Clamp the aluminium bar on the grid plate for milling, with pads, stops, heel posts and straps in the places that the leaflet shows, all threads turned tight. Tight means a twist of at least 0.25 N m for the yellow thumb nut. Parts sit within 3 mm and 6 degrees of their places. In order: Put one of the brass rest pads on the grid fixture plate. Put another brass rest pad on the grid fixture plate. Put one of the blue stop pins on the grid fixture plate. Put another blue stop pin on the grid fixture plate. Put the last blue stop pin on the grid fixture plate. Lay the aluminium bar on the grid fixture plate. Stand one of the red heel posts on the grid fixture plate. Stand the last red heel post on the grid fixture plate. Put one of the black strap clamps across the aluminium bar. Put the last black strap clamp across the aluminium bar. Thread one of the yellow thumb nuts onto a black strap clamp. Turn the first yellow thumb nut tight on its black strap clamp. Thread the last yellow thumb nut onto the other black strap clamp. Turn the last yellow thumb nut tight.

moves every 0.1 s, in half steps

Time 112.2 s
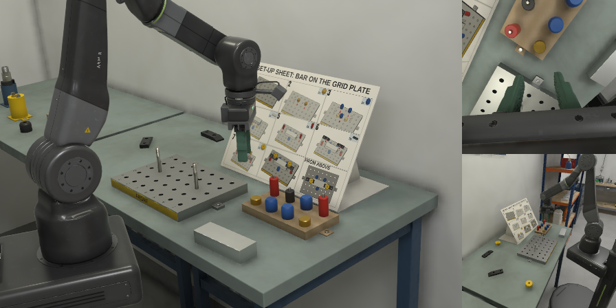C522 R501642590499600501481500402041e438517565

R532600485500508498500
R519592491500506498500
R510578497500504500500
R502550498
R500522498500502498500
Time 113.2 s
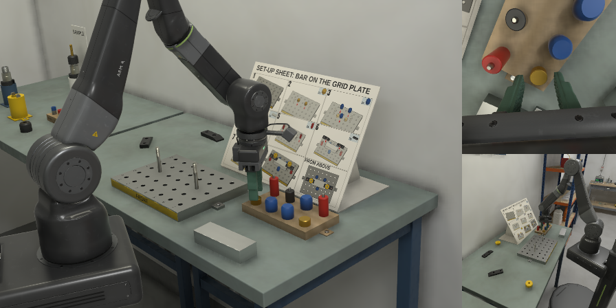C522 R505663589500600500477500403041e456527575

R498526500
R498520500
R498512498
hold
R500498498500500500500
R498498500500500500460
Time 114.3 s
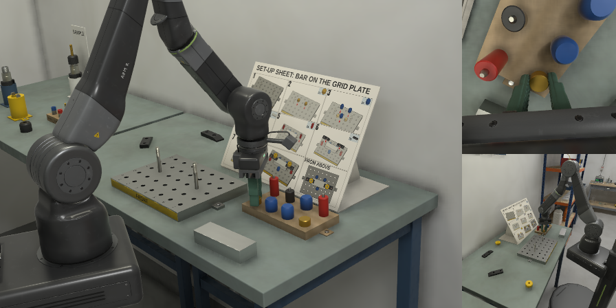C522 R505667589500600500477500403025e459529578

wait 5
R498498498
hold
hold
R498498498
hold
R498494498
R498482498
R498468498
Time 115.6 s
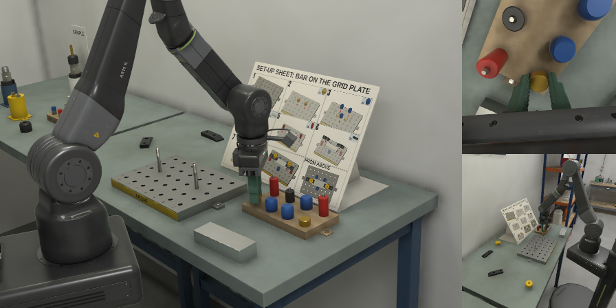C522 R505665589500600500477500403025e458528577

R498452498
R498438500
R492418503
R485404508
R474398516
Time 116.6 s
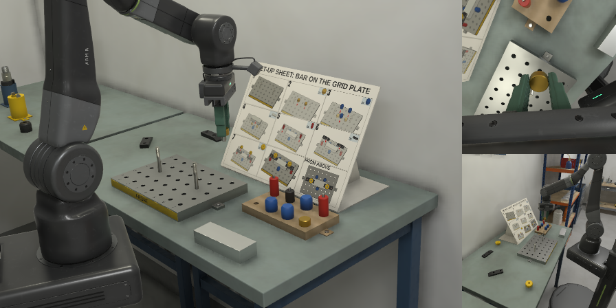C522 R486627602501600500477500403025e426514560

R412492562
R412500560
R415512557
R425528552
R449562536
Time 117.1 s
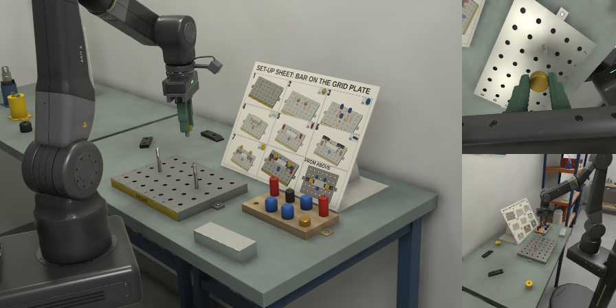C522 R465631617501600500477500403025e419513561

R472592518
R489606508
R496604503
R498588500
R498566498
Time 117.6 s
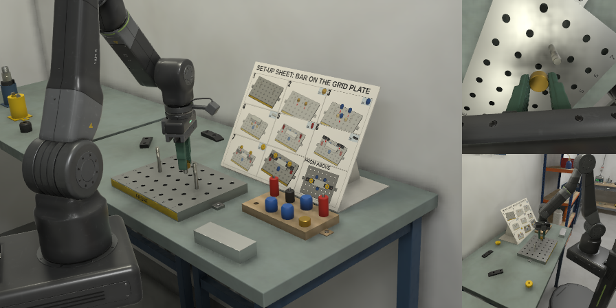C522 R463656619500600500477500403025e427519581

R497536496
hold
hold
hold
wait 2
R502500498
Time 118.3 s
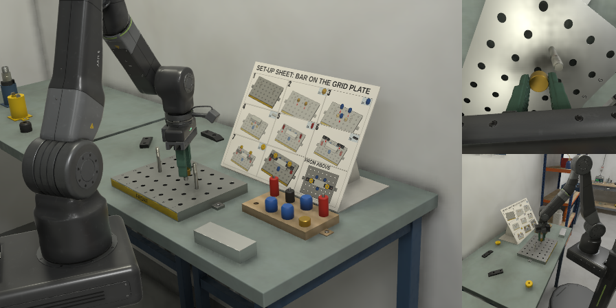C522 R462659619500600500477500403025e429521585

hold
hold
hold
R500508500
R500516502
R500520500
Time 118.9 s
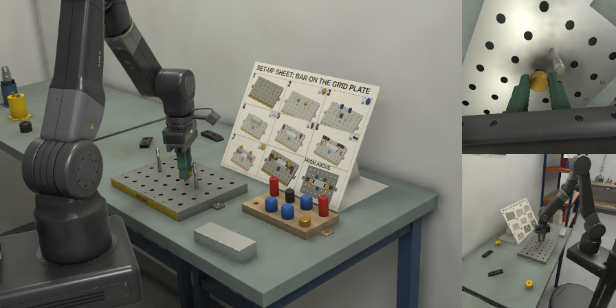C522 R463661620500600500477500403025e430522587

R500518498
R500520498
R500518498
R500510498
hold
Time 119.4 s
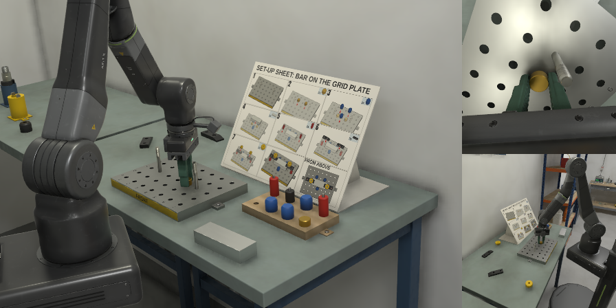C522 R463666620500600500477500403025e432525592

hold
R500500498500500500512
hold
hold
hold
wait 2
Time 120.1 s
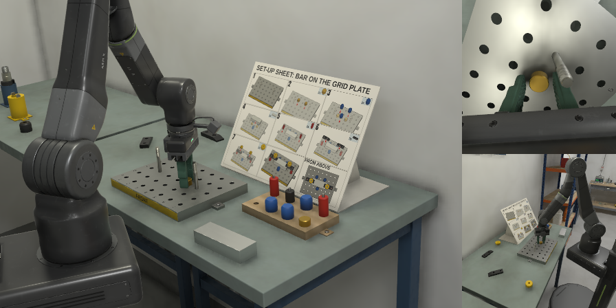C522 R463666620500600500477500403037e432525592

hold
hold
R500468498500500500503
R500434498
R501410496
R503400493
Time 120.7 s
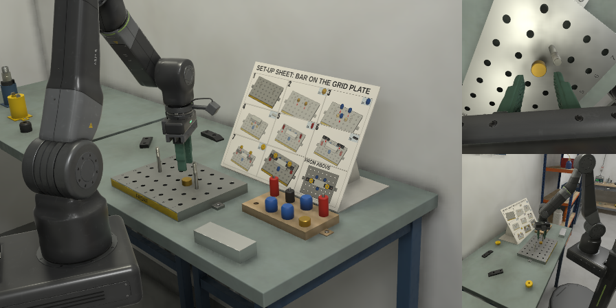C522 R463655620500600500477500403040e427519581

R509394491
R514396486
R530410473
R546428459
R564460442
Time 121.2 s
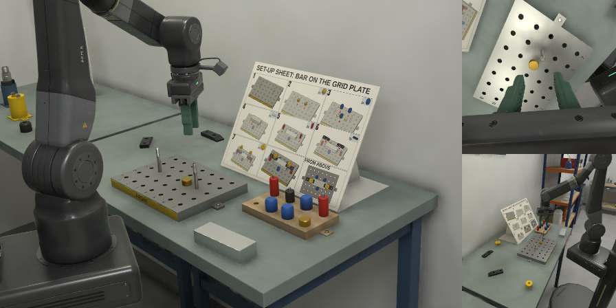C522 R469630614500600500477500403040e420513561

R575486432
R580500427
R580502427
R580502427
R582502427
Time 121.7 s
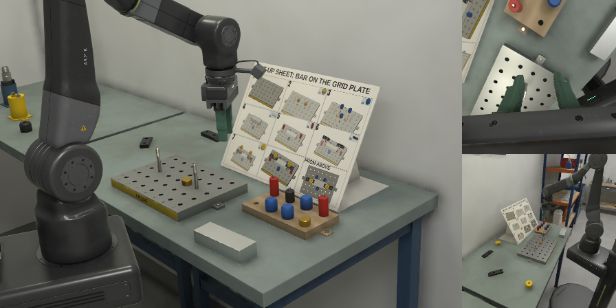C522 R492628593499600500477500403040e426513558

R582502427
R580506427
R578512428
R578520430
R577532432
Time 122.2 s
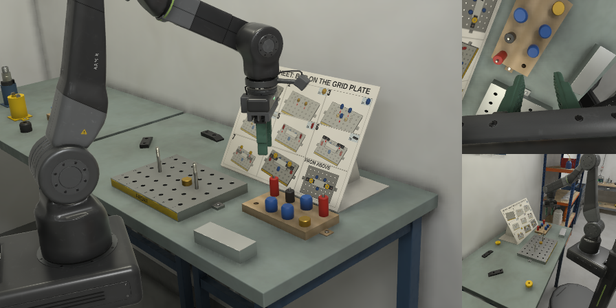C522 R513631574499600500477500403040e439516558

R573544435
R566558440
R559572447
R544586459
R530594473
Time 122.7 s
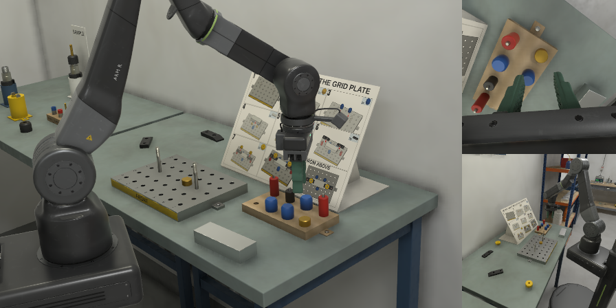C522 R528649560499600500477500403040e460525558

R516586485
R505568493
R499538496
hold
R498500500
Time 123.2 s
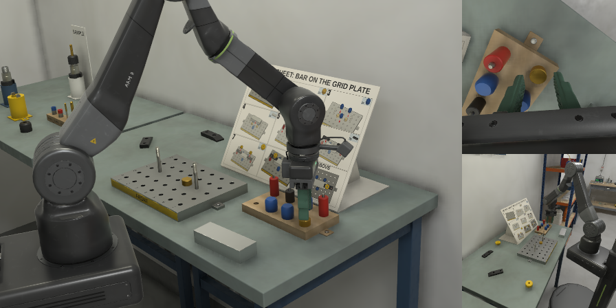C522 R530661559500600500477500403040e471531560

hold
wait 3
R496498501
hold
hold
hold
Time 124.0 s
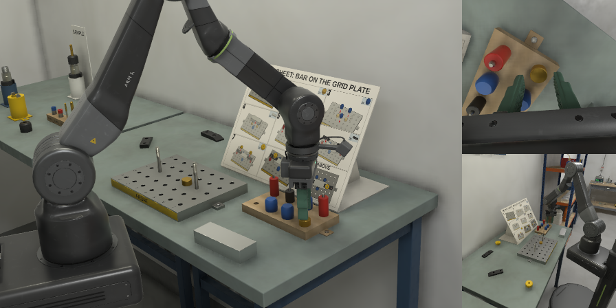C522 R530661559500600500477500403040e471531560

R498512500
R498526500
R498530500
R498522500
R498512500
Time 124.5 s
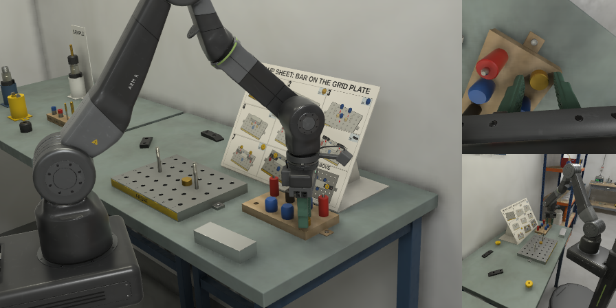C522 R530667559500600500477500403040e474534561

hold
hold
R498498498500500500460
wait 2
R498498500
hold
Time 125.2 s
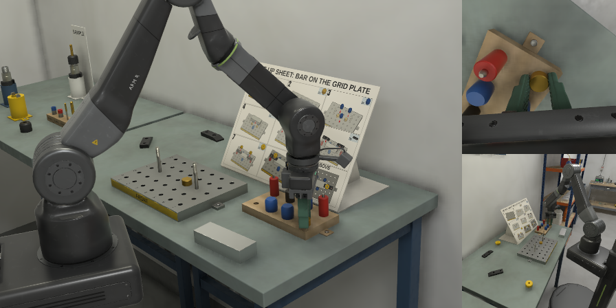C522 R530667559500600500477500403025e475534561

hold
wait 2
R498484500
R498468500
R498452500
R496440503
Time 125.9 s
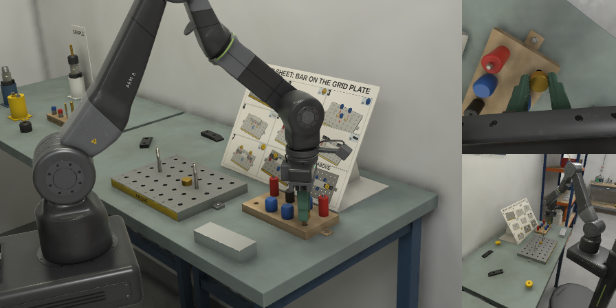C522 R530663559500600500477500403025e471531560

R486424512
R473414522
R455422539
R441438553
R431458565
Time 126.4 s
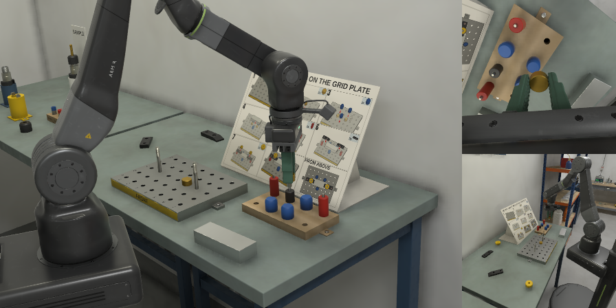C522 R521642567500600500477500403025e453521560

R425474570
R422488570
R422496570
R422498570
R422500572
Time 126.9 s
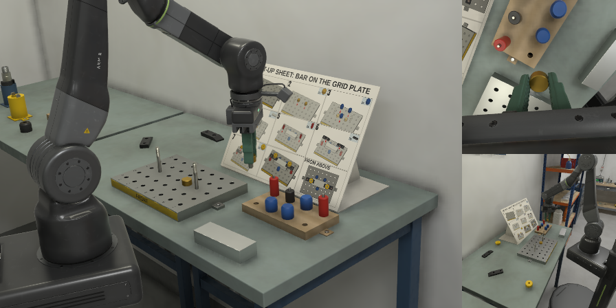C522 R503639585500600499477499403025e438517563

R422500572
R422500572
R423498570
R423498570
R422500572
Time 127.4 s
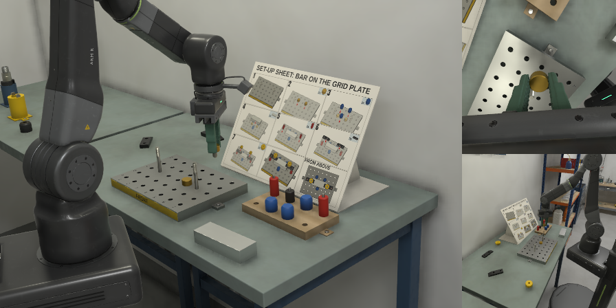C522 R482639604500600499477499403025e428515566

R422500572
R424504572
R424508572
R425520570
R431536565
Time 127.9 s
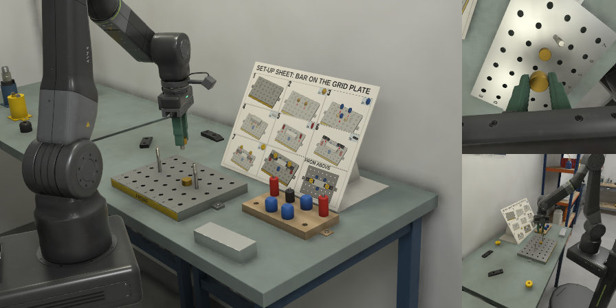C522 R460641625500600499477499403025e422516573

R441558555
R456574543
R473572524
R489560510
R498534502
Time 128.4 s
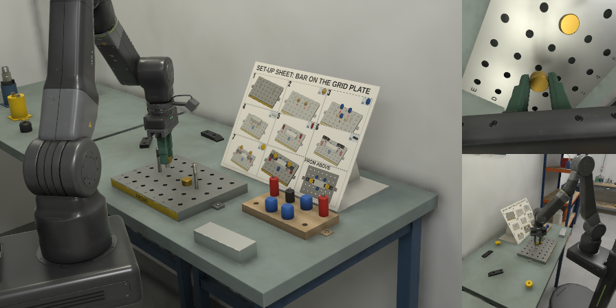C522 R450656635500600499477499403025e422523591

R500512500
R500500498
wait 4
R502498498
hold
hold
hold
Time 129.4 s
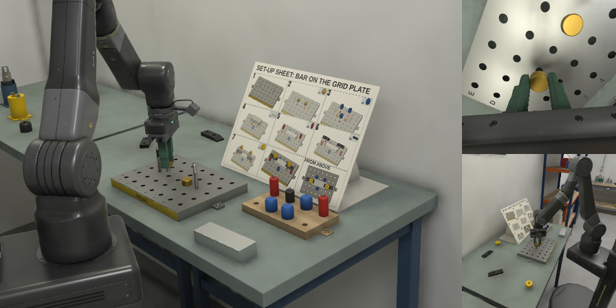C522 R450659635500600500477500403025e422523592

R500508498
R499518496
R499520496
R500520498
R500520498
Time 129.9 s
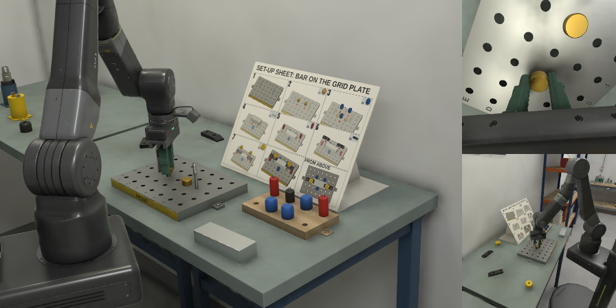C522 R450664635500600500477500403025e423525596

R500518498
R500510498
hold
hold
R500500498500500500512
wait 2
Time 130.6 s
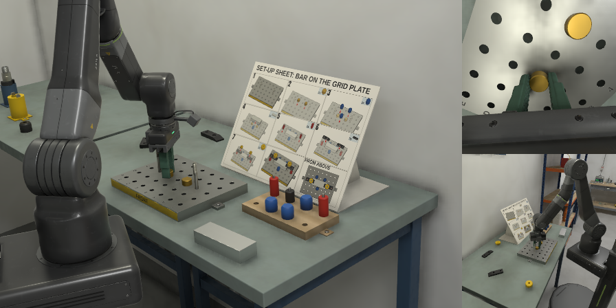C522 R450666635500600500477500403025e424527598

hold
hold
hold
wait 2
R502468498500500500506
R505438493
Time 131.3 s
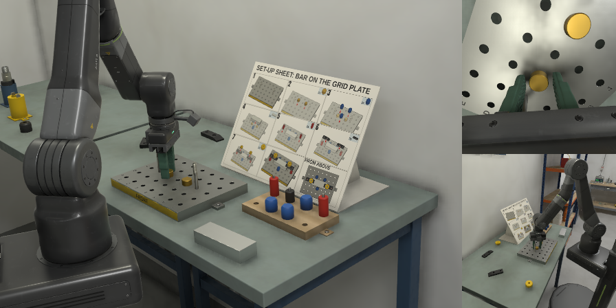C522 R450664635500600499477499403037e423526596

R519420479
R537420466
R555432451
R568450441500500500500
R575466434
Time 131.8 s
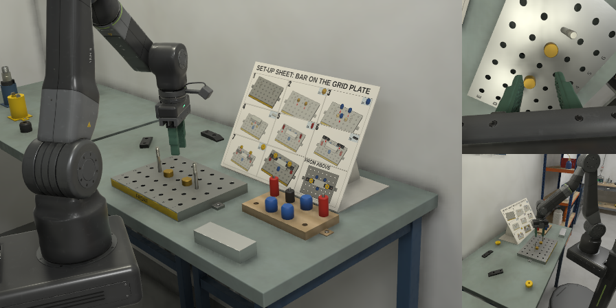C522 R459647627500600500477500403043e424517577

R577478430
R578486430
R578492430
R580498429
R580502429
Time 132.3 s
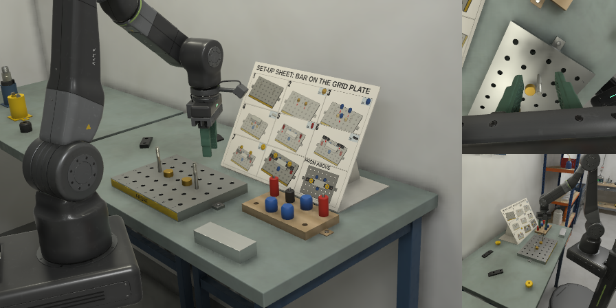C522 R482642607499600500477500403043e430516569

R580506429
R580510429
R580516429
R579524432
R573536435
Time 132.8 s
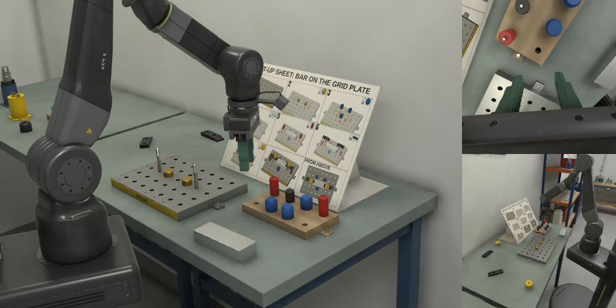C522 R501644590499600500477500403043e443519567

R564548442
R544556459
R525556478
R509536491
hold
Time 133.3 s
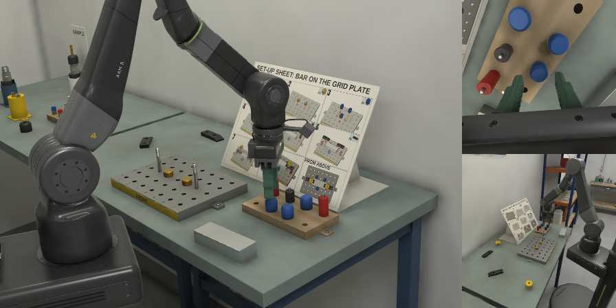C522 R513658579499600500477500403043e458526569

hold
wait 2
R498500500
hold
R496500501
hold
